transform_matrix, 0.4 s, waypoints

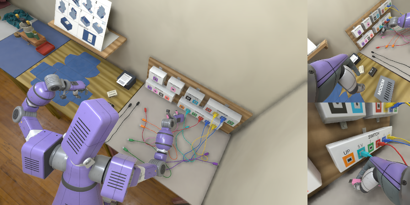R 658 -408 25, 66 20 -72, 29 -96 0, 3, tips 15 35 125, 16 60 126, 7 45 63, -10 42 56. L 459 219 263, 0 -1 -100, -82 57 0, 15, tips 15 -25 124, 15 -68 125, 6 -43 75, -10 -40 67. Base. Camera -33 -281 1251, 51 5 -86, 27 -96 10
right matrix: 0.693 0.286 0.662 0.658 0.207 -0.958 0.198 -0.408 0.691 -0.001 -0.723 0.025; gripper: 0.003; thumb: 0.015 0.035 0.125; index: 0.016 0.060 0.126; middle: 0.007 0.045 0.063; ring: -0.010 0.042 0.056
left matrix: -0.573 -0.820 0.001 0.459 -0.820 0.573 -0.007 0.219 0.005 -0.005 -1.000 0.263; gripper: 0.015; thumb: 0.015 -0.025 0.124; index: 0.015 -0.068 0.125; middle: 0.006 -0.043 0.075; ring: -0.010 -0.040 0.067
base: 0.000 0.000 0.000

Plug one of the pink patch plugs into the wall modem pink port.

right matrix: 0.691 0.283 0.665 0.658 0.199 -0.959 0.201 -0.379 0.694 -0.007 -0.719 0.055; gripper: 0.000; thumb: 0.016 0.044 0.122; index: 0.017 0.050 0.123; middle: 0.007 0.045 0.064
left matrix: -0.573 -0.820 0.001 0.458 -0.819 0.573 -0.007 0.219 0.005 -0.005 -1.000 0.263; gripper: 0.016; thumb: 0.015 -0.025 0.125; index: 0.016 -0.068 0.126; ring: -0.010 -0.041 0.066
base: 0.000 0.000 -0.001
